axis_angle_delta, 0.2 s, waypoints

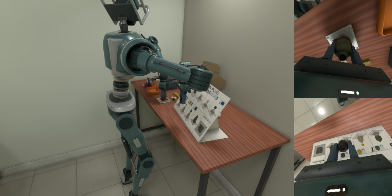R 308 -207 165, 1 0 -100, 14 99 0, 30. L 321 121 48, 0 -1 -100, 58 82 0, 46. Base. Camera -174 -1050 674, 26 85 -46, 95 -31 -3

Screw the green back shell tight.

right position: 0.0 0.0 0.0; gripper: 2.1
left position: 0.1 -0.2 -0.1; rotation: -0.01 -0.01 -1.00 25.5; gripper: 5.8
base: 0.0 0.0 0.0
